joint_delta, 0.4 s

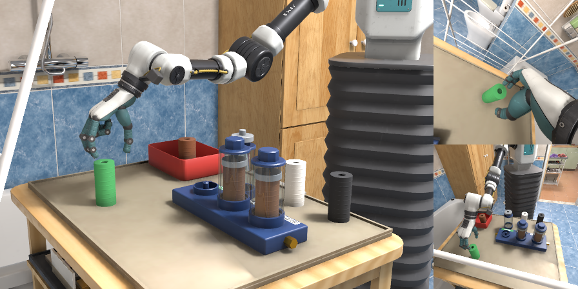R joints 35 29 57 7 -62 30, 561 -551 936, -1 1 -100, 75 -67 -1, 59, tips 15 10 125, 24 83 126, 6 83 126, -10 41 66, -21 39 60. Torso joints 447. Base. Camera 1510 112 1244, -89 -38 -25, -39 92 0

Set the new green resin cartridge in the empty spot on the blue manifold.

R556488408490554459501t500500500i500500500m500500500r499500500l500500500 B500500500
